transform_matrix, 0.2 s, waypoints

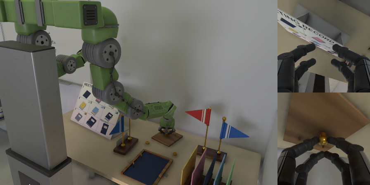R 626 -266 47, 46 19 -87, -38 92 0, 14, tips 19 -16 146, 18 14 146, -18 6 146, -18 -4 146. L 547 194 334, 0 0 -100, 35 -94 0, 34, tips 18 25 147, 18 -25 146, -18 -25 146, -18 25 146. Base. Camera -584 -751 815, 81 47 -36, 51 -86 2
right matrix: -0.802 -0.382 0.460 0.626 -0.331 0.924 0.189 -0.266 -0.498 -0.001 -0.867 0.047; gripper: 0.014; thumb: 0.019 -0.016 0.146; index: 0.018 0.014 0.146; middle: -0.018 0.006 0.146; ring: -0.018 -0.004 0.146
left matrix: 0.935 0.354 -0.001 0.547 0.354 -0.935 -0.001 0.194 -0.001 0.000 -1.000 0.334; gripper: 0.034; thumb: 0.018 0.025 0.147; index: 0.018 -0.025 0.146; middle: -0.018 -0.025 0.146; ring: -0.018 0.025 0.146
base: 0.000 0.000 0.000

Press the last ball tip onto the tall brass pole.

right matrix: -0.804 -0.377 0.460 0.627 -0.326 0.926 0.189 -0.269 -0.497 0.002 -0.868 0.074; gripper: 0.000; thumb: 0.019 -0.001 0.139; index: 0.018 -0.009 0.135; middle: -0.018 -0.018 0.133; ring: -0.018 0.020 0.132
left matrix: 0.939 0.344 0.002 0.547 0.344 -0.939 0.004 0.194 0.003 -0.003 -1.000 0.334; gripper: 0.035; index: 0.018 -0.025 0.147; middle: -0.018 -0.025 0.147; ring: -0.018 0.025 0.147
